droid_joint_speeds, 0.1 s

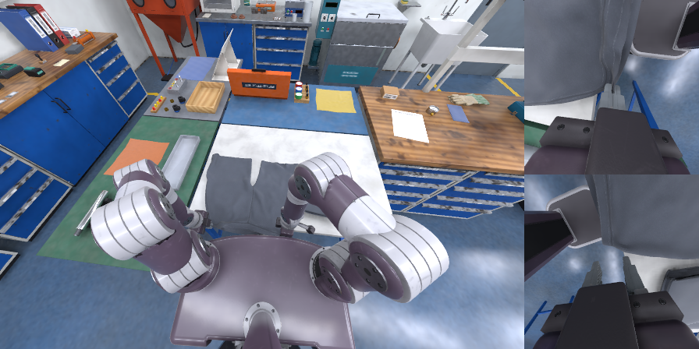R joints -30 1 83 96 0 -1 -52, 236 -86 898, 1 1 -100, 99 -14 1, 40. L joints 36 16 88 80 -72 -13 -59, 258 275 841, 13 -17 -98, -99 7 -15, 3. Torso joints 828. Base. Camera 11 5 1691, 55 3 -84, 5 -100 0

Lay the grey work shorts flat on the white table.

[0.27, -0.54, 0.20, -0.09, 0.28, 0.44, 0.59, 0.54, 0.00, -0.01, 0.01, 0.00, 0.01, 0.00, 0.00, 1.00, 0.000, 0.000, 0.000, 0.00]
